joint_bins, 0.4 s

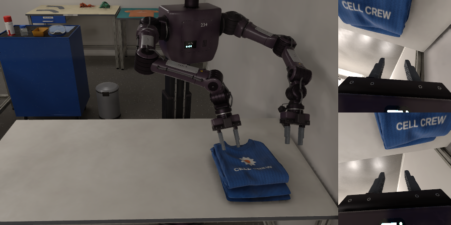R joints 80 23 -95 82 -56 -37 155, 642 -56 1033, 59 1 -81, 22 96 17, 49. L joints 70 42 -77 71 -46 -11 99, 702 207 1033, 52 -27 -81, 22 96 -18, 49. Torso joints 877. Base. Camera 1480 -631 1753, -81 30 -50, 34 94 1

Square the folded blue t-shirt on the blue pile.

131 128 127 129 126 130 130 113 133 129 123 129 128 130 132 114 108 128 128 128
